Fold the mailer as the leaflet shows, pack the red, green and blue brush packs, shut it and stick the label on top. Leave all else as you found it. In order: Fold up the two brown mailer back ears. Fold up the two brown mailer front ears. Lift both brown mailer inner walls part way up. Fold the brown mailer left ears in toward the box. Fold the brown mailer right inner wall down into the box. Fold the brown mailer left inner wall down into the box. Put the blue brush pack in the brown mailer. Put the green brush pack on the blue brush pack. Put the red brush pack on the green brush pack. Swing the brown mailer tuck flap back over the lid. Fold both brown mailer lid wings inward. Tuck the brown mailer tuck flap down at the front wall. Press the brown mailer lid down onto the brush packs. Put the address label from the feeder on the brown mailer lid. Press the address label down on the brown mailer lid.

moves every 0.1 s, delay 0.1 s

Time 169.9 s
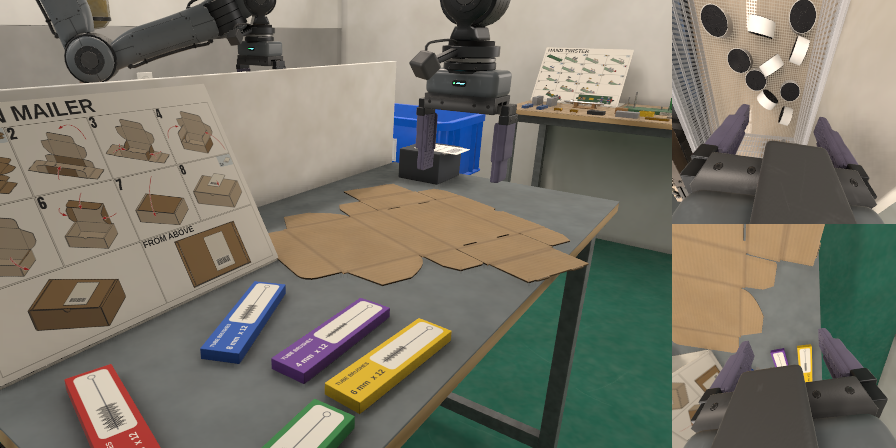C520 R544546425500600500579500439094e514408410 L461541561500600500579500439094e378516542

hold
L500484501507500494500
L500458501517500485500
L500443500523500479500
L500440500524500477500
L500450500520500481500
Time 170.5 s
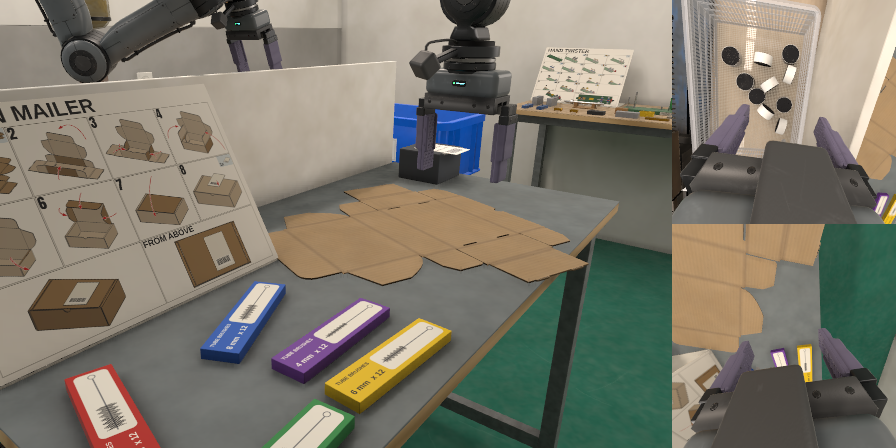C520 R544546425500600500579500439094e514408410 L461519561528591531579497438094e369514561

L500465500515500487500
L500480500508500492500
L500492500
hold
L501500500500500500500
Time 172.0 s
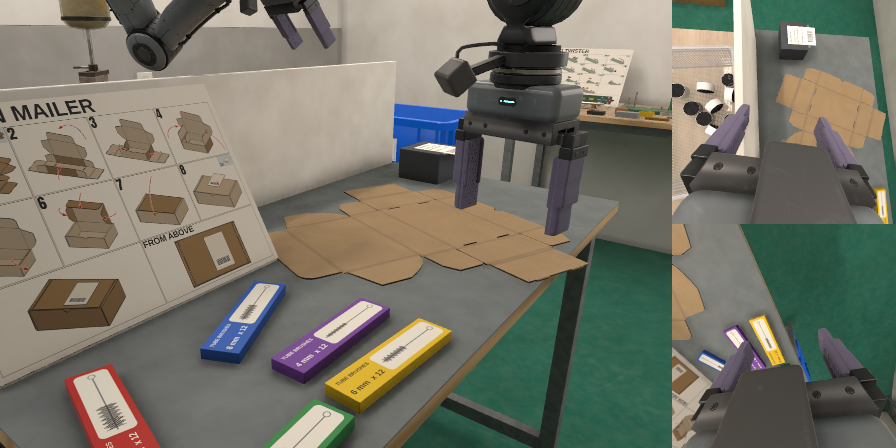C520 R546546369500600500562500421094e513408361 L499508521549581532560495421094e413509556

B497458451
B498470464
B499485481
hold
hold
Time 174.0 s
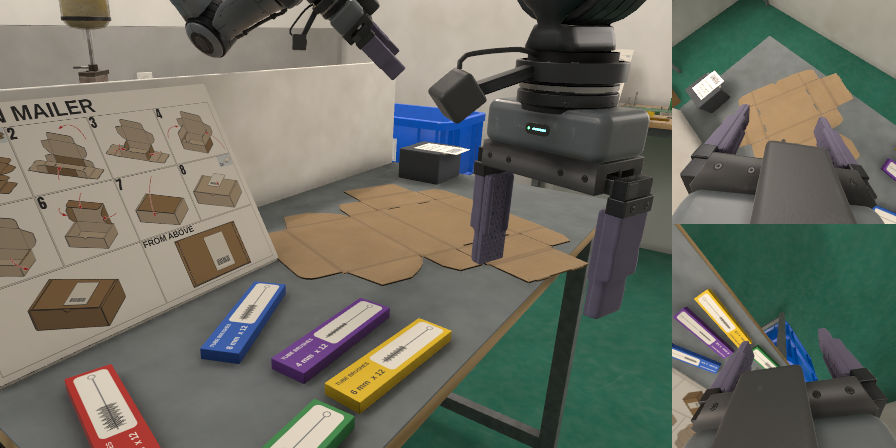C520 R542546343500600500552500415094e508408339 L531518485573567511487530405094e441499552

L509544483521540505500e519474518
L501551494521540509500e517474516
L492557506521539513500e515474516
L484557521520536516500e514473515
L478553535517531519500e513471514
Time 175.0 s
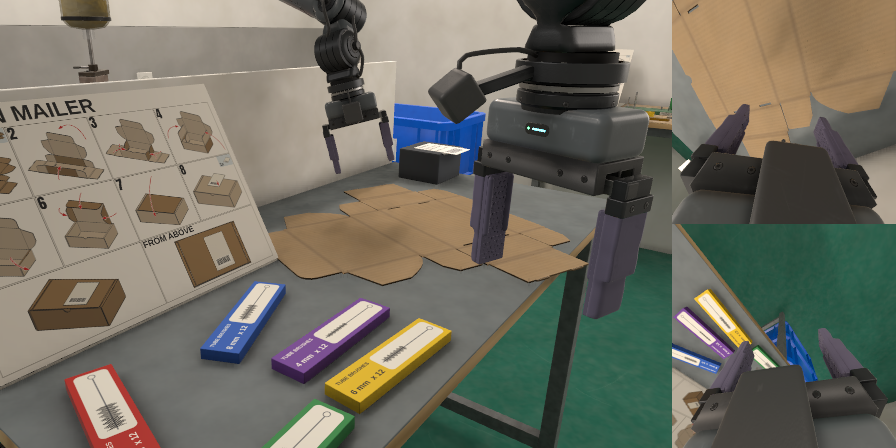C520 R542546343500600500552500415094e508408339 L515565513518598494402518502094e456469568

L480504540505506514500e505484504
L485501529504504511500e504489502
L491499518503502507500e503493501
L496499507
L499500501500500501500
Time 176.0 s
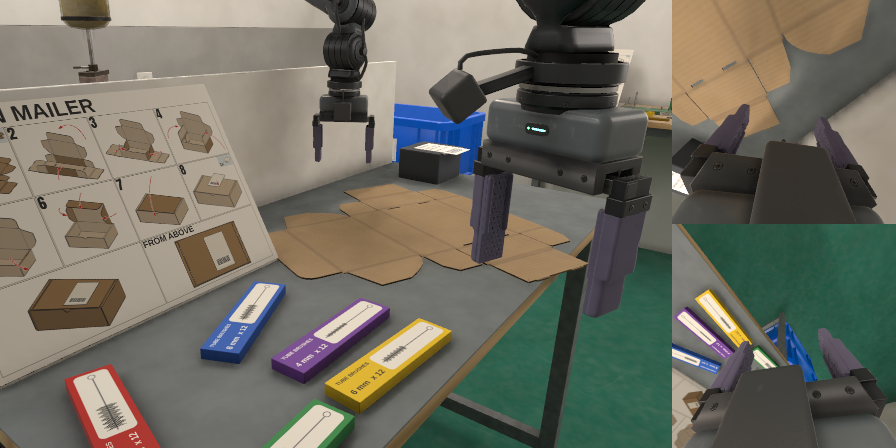C520 R543547348500600500556500417094e509410339 L507566527500600500400500509094e457463570

R511512556500484500500
R511512557500483500460
R511512555500484500460
R511512556500484500460
R512511556500484500460
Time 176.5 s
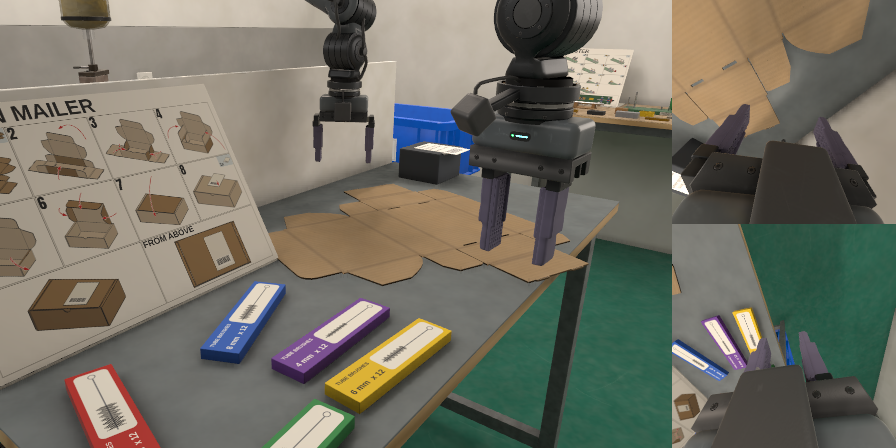C520 R549554379500600500579500439028e514432338 L507566527500600500400500509079e457463570

R511511556500484500472 L500500500500500500460
R511512556500484500500 L500500500500500500460
R511512556500484500500 L500500500500500500460
R511512556500484500500e517550537 L500500500500500500460
R511512556500484500500e524532542 L500500500500500500460
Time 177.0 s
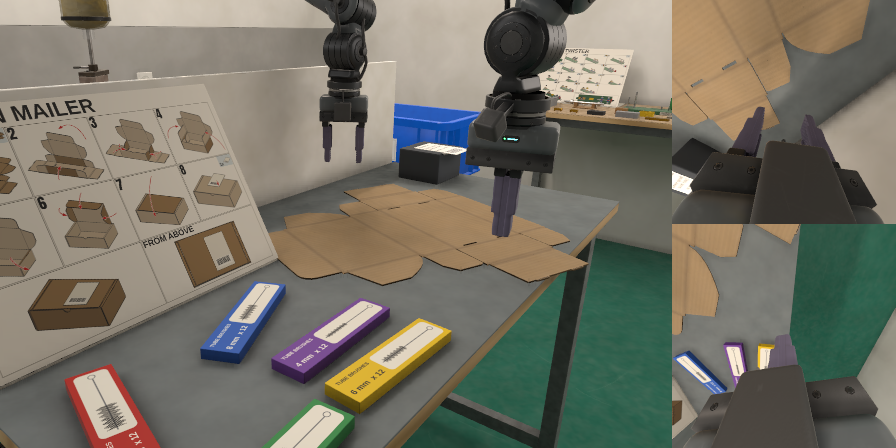C520 R555560410499600501594501466000e520467351 L507566527500600500400500509040e457463570

R511512556500484499500e529519545 L500500500500500500460
R511511554500485499500e529510545
R508508542500488500500e520507536
R506505527500492500500e512504525
R502503512e506501512
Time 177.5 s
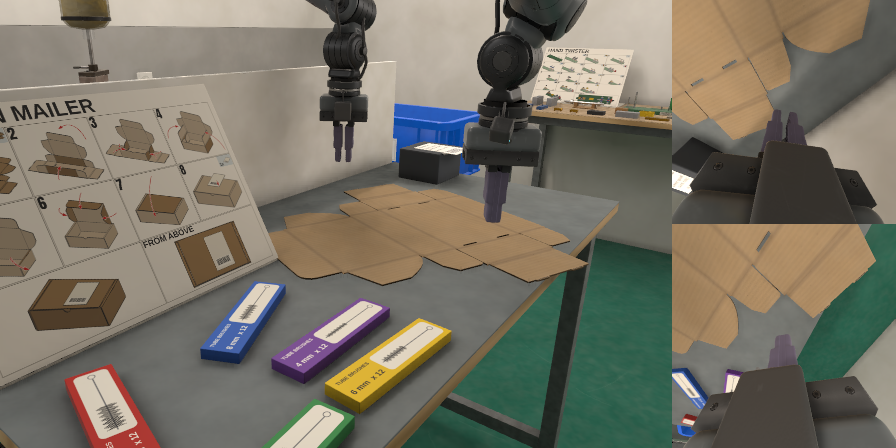C520 R560565436500600500600500491000e532473372 L507565527500600500400500509000e457463570

R501501503
hold
hold
hold
hold
R500517500 L500517500
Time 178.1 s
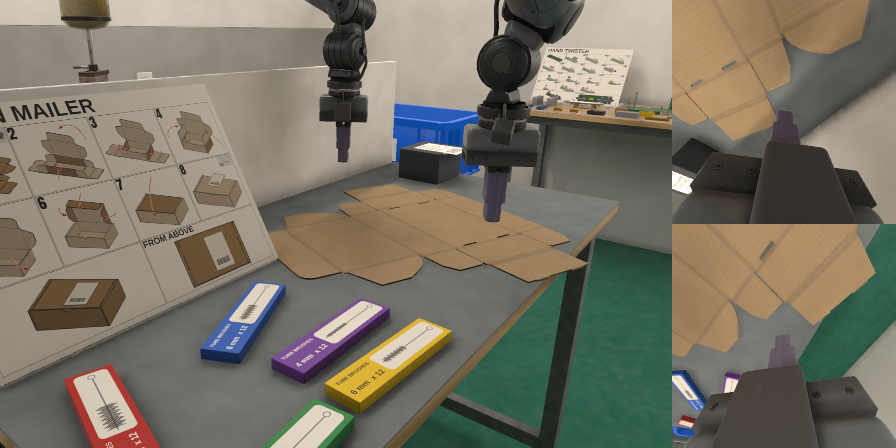C520 R560566436500600500600500491000e533473373 L507566527500600500400500509000e457463570

R499534501 L500535501
R498541501500499500500 L498541500
R499538501 L499537500
R500529500 L500529500
R501520500 L500520500
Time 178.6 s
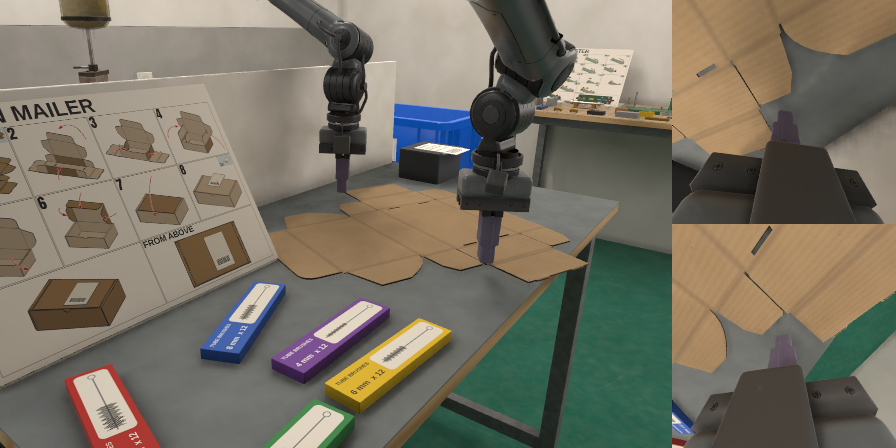C520 R559585437499600500600501492000e530481378 L507585528499600500400499509000e458474563

R500513500 L500513500
R499508500 L500507500
R500503500 L500503500
L500504500
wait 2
R497501505 L503502495
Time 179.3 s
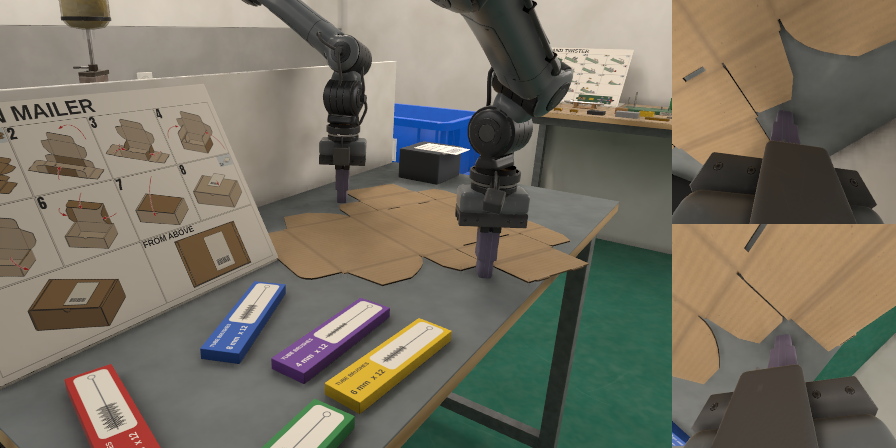C520 R559588437500600500600500492000e530482379 L507588528500600500400500509000e458475562

R495500510 L505501490
R495500510 L506501489
hold
hold
R499498502 L501498497
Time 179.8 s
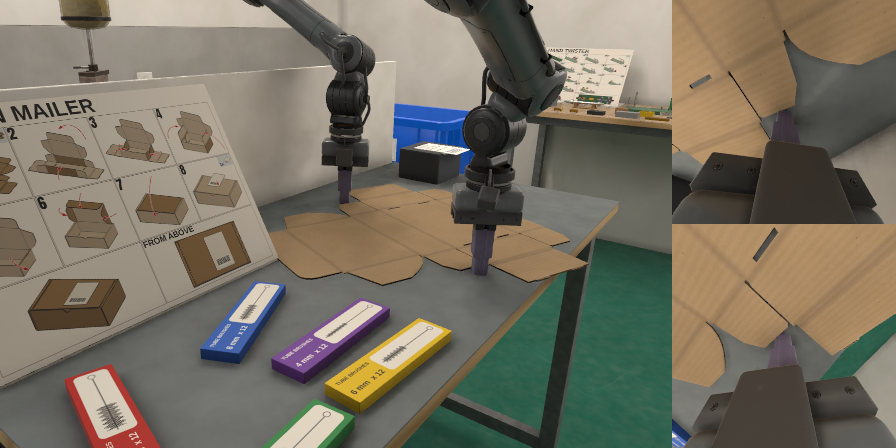C520 R558588439500600500600500492000e530483381 L508588526499600501400499509000e459476560

R499494502 L501495496
R498489503 L502489496
R498485505 L503484495
R496481508 L505481492
R495481509 L506480491e506488502
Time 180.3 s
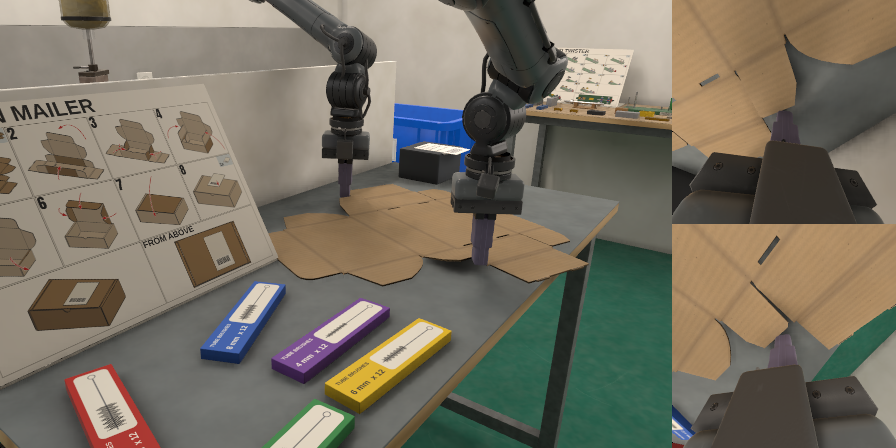C520 R558582440500600499600500492000e531481379 L509582524499600501400499509000e459473561

R499490503 L502489498
R504502494 L496502506
R505513490 L493514509
R504519492 L496519507
R501518498 L499517503
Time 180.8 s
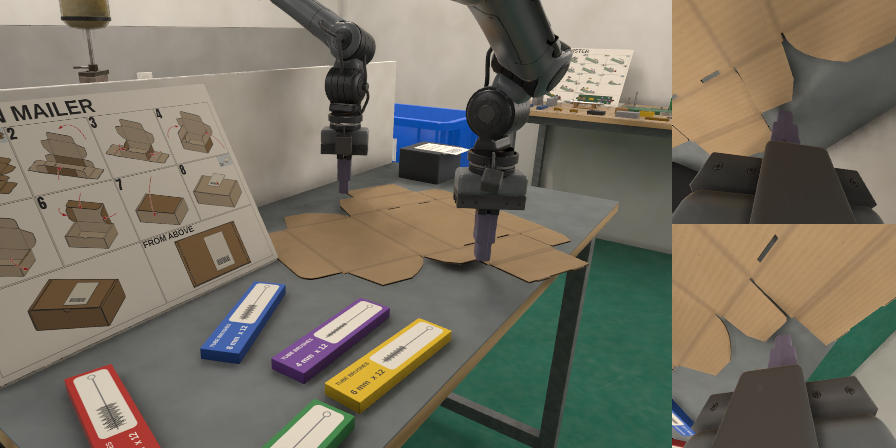C520 R559584438500600500600500492000e530482378 L508584526500600500400500509000e458473562

R499513502 L501513498
R497506505 L502507496
R497500505 L503500495
R497490506 L504490494
R496482508 L505481492
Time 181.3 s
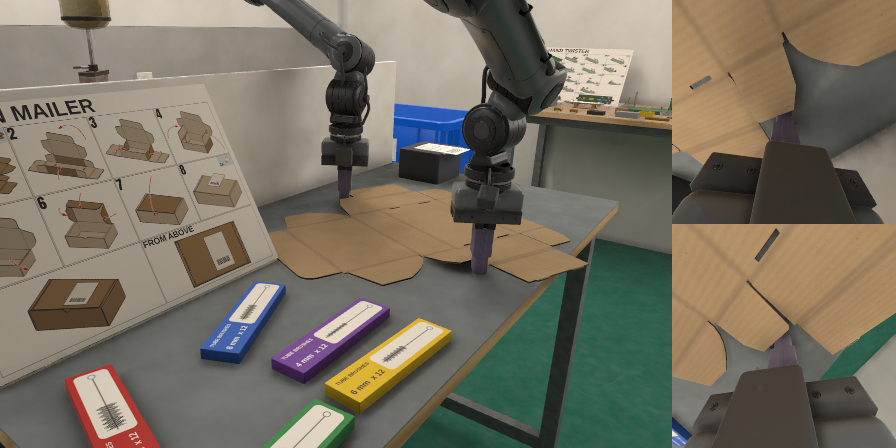C520 R558586439500600500600500492000e530483380 L508586525499600500400499509000e459475560

R493478514 L508477486
R490477520 L511477481
R486481525e506498510 L514481475
R484488528 L516487472
R484495526 L515494473
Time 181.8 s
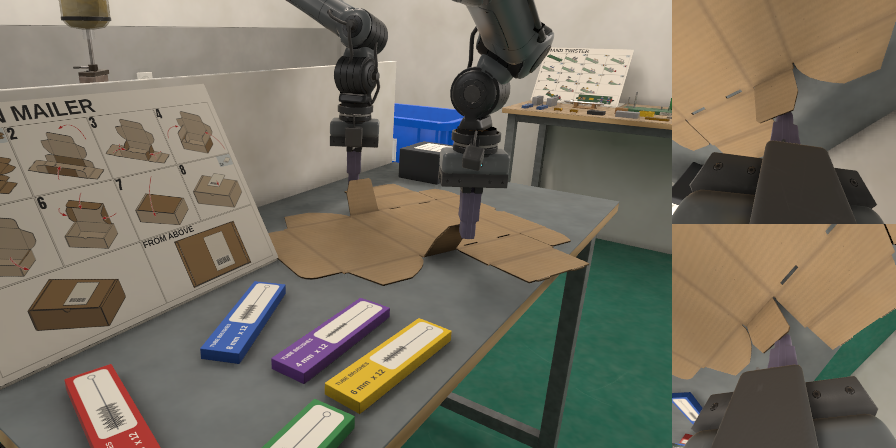C520 R552575449500600500600500492000e532482383 L514575515500600500400500509000e465471556

R486498525 L514498475
R487504523 L513504477
R488509521 L512509479
R489513517 L510513483
R491515513 L508515486
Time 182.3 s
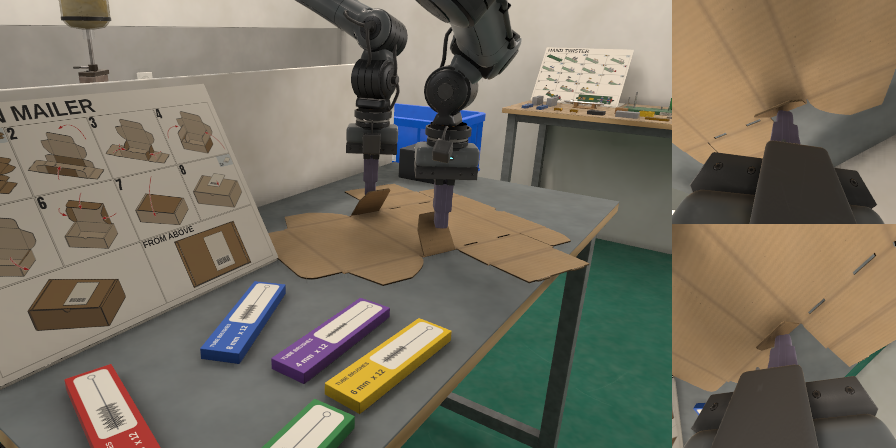C520 R545578462500600500600500492000e532486393 L521578503500600500400500509000e471474542

R494515509 L505515490
R496515506 L504514493
R498512504 L502512496
R499509502 L501509498
hold
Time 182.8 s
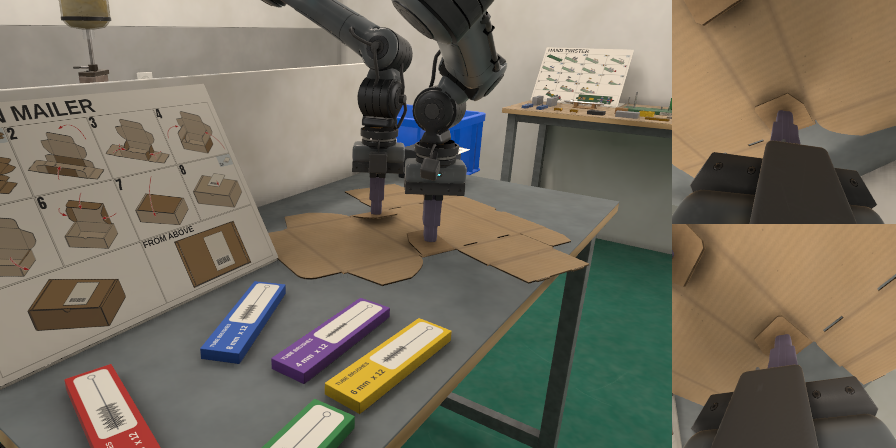C520 R543585465500600500600500492000e530490397 L523585499500600500400500509000e472477534

L500502500
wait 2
R504477492 L496483506e500489518
R508455486500501500500e514477481 L492465512e498480534
R507452493500507500500e518471489 L488461513e495480538
R498460505500514500536e517475502 L481466509500501500500
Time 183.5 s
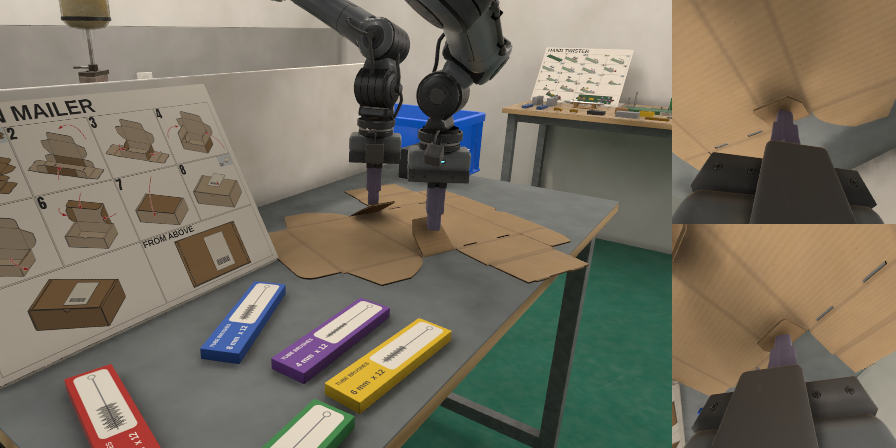C520 R545573461500600500599500490000e535482392 L521576502500600500400500509000e471471546

R486475521500518500500e515481518 L472472504500502500500
R479489533500519501500e513486533 L468477498500503501500
R478495538500520501500e511487540 L465483490500504501500e496490515
R478495537500520500500e509487542 L463489482500505500500e500489508
R478495536500520500500e506486543 L461492479500505500500e501493503
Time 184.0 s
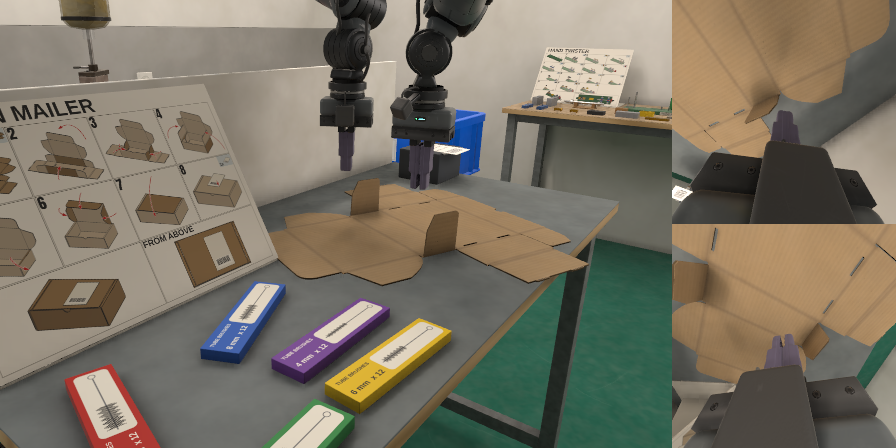C520 R537563476500600500590500456019e541473409 L504563501500600500401500514000e467465557

R478495537500521501500e504484544 L460493478500505501500e505490498
R478495538500521501500e501483545 L461492479500505501500e506492495
R478495538500521500500e497485546 L462491479500505500500e508492492
R475500541500522500500e489496546 L460492479500505500500e511490489
R474506542500523500500e482508543 L461492479500505501500e510495486
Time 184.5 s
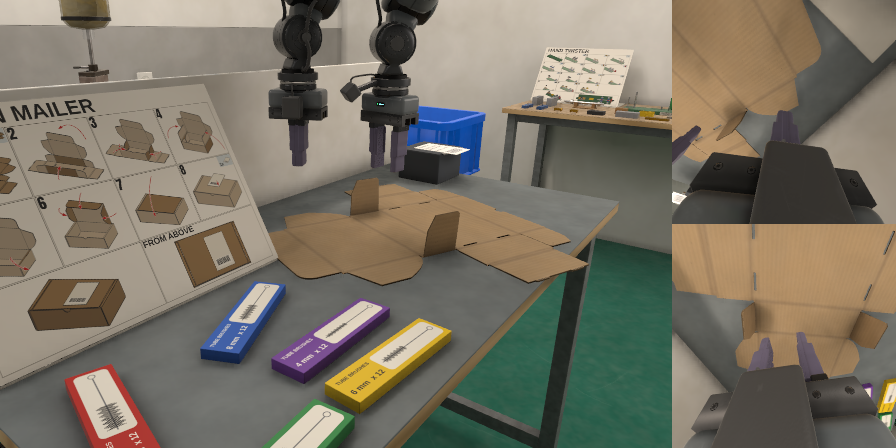C520 R524561497500600500565500424036e540466434 L482558488501600500403501524000e471460554

R483514528500515500500 L468493482500504501500e510495485
R494519511500506500500 L476495486500503500500e511490485
R500513501 L488498492500502500500e507492491
L497500498
L500500500
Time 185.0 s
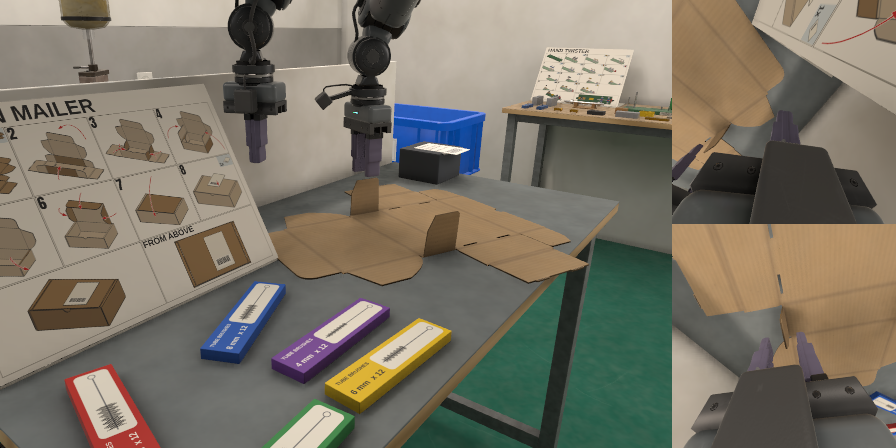C520 R518568507500600500550500413036e534471442 L469555481500600500405500530000e475457548

hold
R501502499
R500514500 L500500500
R499526500
R499525500
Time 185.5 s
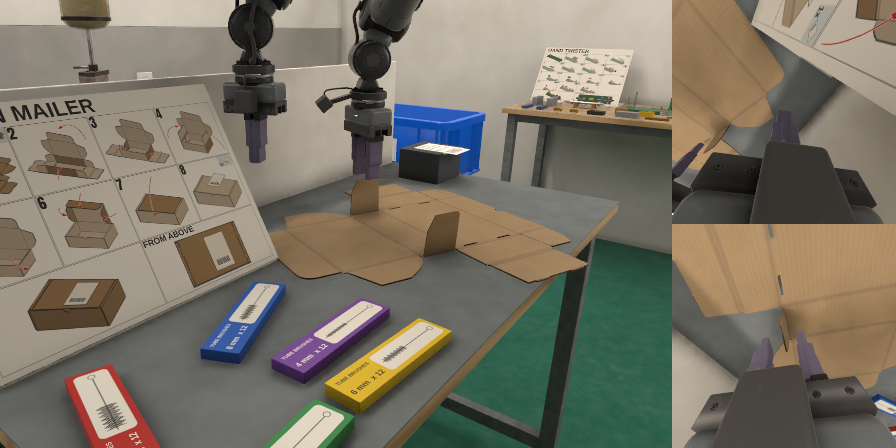C520 R518572507500600500550500413036e533474443 L469555481500600500405500530000e475457548

R500516500500500500464
R501508500
hold
hold
hold
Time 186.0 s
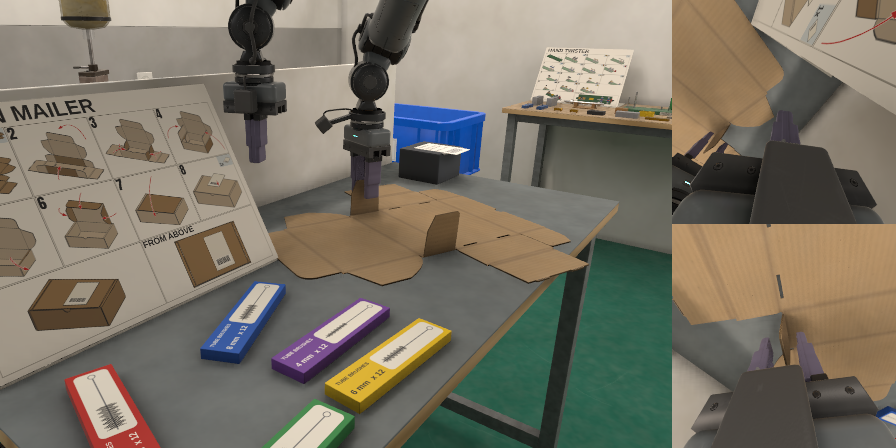C520 R518578507500600500550500413024e531476443 L469555481500600500405500530000e475457548

hold
hold
hold
R501499498500498500500
R508499488500487501500
